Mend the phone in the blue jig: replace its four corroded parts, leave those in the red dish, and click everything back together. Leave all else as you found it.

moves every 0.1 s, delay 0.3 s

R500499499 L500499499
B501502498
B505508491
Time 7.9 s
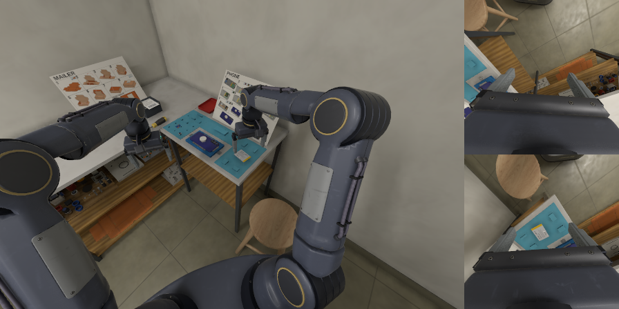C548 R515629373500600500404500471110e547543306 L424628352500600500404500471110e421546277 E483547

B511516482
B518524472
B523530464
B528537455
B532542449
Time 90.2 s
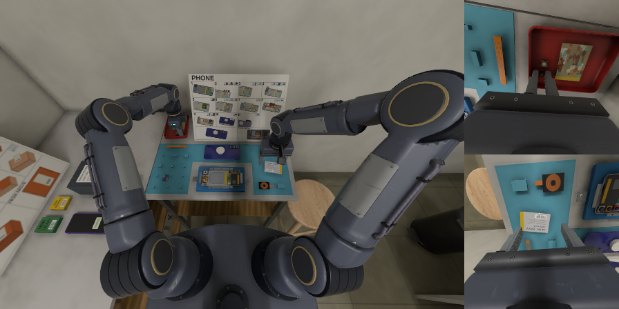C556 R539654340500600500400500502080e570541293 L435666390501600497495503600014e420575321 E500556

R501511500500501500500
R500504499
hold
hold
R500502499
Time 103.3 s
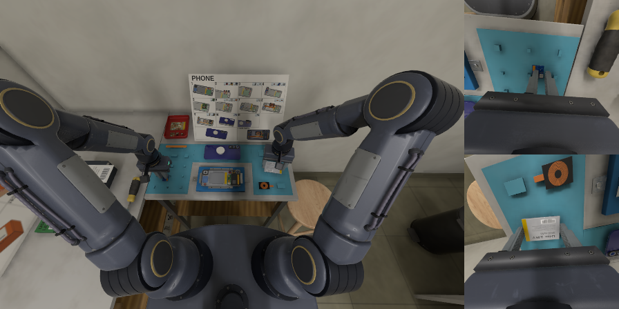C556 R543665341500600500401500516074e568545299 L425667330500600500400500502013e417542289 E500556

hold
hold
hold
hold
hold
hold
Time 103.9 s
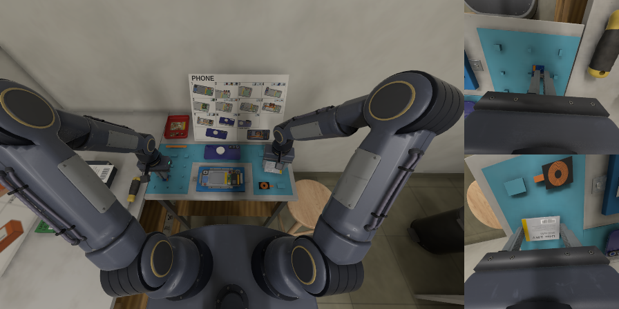C556 R543665341500600500401500516074e568545299 L425667330500600500400500502006e417542289 E500556

L500492499
L503483499
L515473498
L529469497
L543476496
L553486495
L556496495
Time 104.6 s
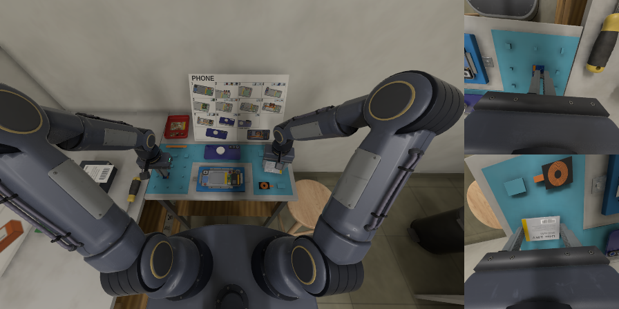C556 R543665341500600500401500516074e568545299 L429659330500600500400500502006e418539284 E500556

L556500495500499500500
L555506495
L550511496
L533515497500500499500
L514515498
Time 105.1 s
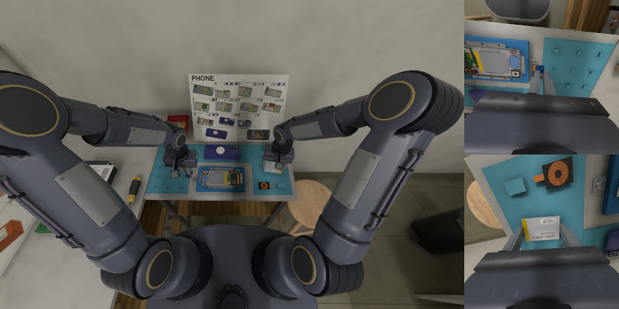C556 R543665341500600500401500516074e568545299 L456655328499600500400499501006e428536284 E500556

L503510499
hold
hold
L500499499
L500500499
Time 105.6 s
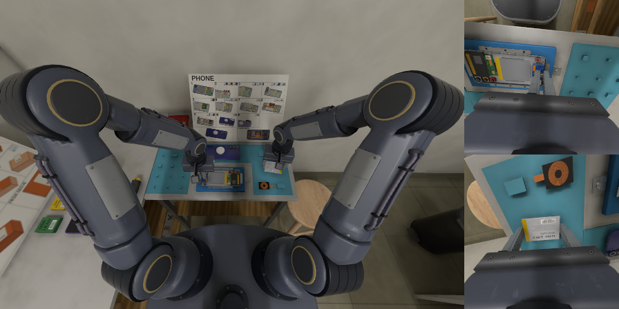C556 R543665341500600500401500516074e568545299 L467661327500600500400500501006e437538293 E500556

L500503499
L500506499
L500505499e499504505
L499502499500501500511
L500500499
hold
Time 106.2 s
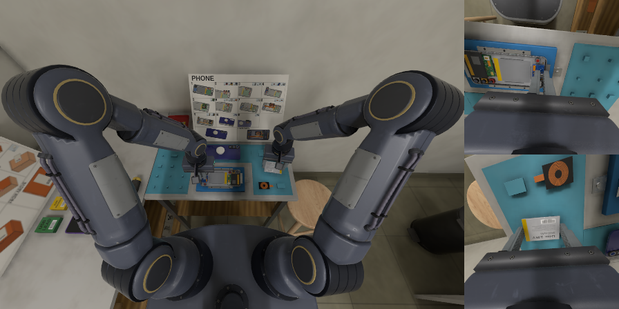C556 R543665341500600500401500516074e568545299 L468663327500600500400500501006e438539294 E500556

hold
hold
hold
hold
hold
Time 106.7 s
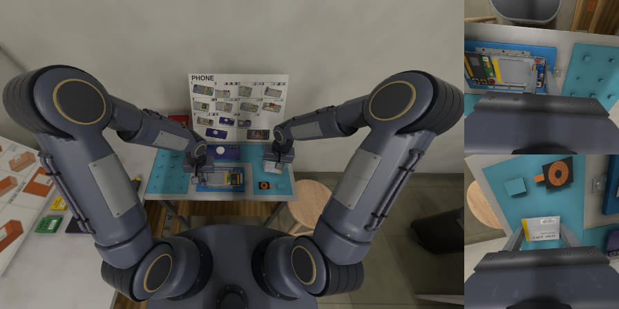C556 R543665341500600500401500516074e568545299 L467663327500600500400500502017e437539294 E500556

hold
hold
L499500499
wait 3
L500502499
L500505499
L500507499
L499510499
hold
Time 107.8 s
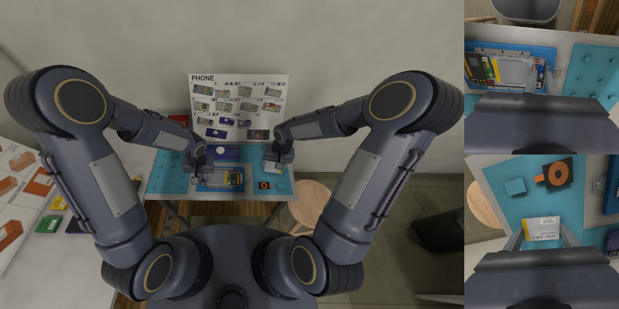C556 R543665341500600500401500516074e568545299 L467663327500600500400500502017e437540295 E500556

hold
hold
hold
L500502499
L499494500
L494481504500504502500
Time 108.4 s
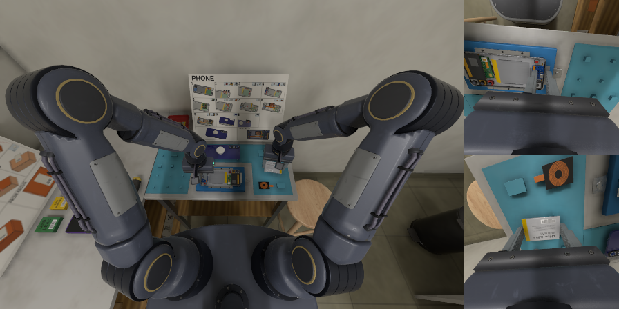C556 R543665341500600500401500516074e568545300 L467664328501600500400501502017e437540296 E500556

L489470508501510502500
L484476512500515503500
L481488515500517504500
L480496517499518504500
R500499499 L480498517499519504500
